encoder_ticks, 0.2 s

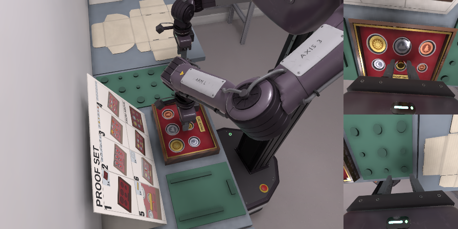R joints -35 -8 28 118 -54 -78 35, 223 -298 89, 0 0 -100, -15 -99 0, 49. L joints 56 11 -106 81 -62 -29 149, 337 -4 51, 0 0 -100, -15 -99 0, 32. Torso joints 943. Base. Camera 562 462 822, -21 -55 -81, -93 37 -1
1645,1956,2368,3388,1429,1164,2444,49,2689,2168,841,2966,1345,1717,3739,32,943,0,0,2048

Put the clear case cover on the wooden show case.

1646,1952,2371,3390,1426,1162,2442,49,2717,2187,863,3028,1293,1716,3786,32,942,0,0,2048
